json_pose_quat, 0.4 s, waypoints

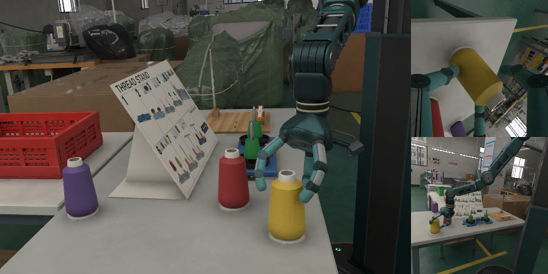R 517 245 825, 59 25 -77, 70 31 64, 78, tips 0 -47 153, 41 24 153, -41 23 153. Base. Camera 941 764 1145, -43 -85 -30, -88 47 -6
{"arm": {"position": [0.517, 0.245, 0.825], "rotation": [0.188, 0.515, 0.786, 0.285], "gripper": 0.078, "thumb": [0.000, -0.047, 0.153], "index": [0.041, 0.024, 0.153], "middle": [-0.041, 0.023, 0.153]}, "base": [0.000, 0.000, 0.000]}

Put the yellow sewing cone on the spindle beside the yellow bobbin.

{"arm": {"gripper": 0.047, "thumb": [0.000, -0.036, 0.151], "index": [0.029, 0.016, 0.151], "middle": [-0.028, 0.016, 0.151]}}
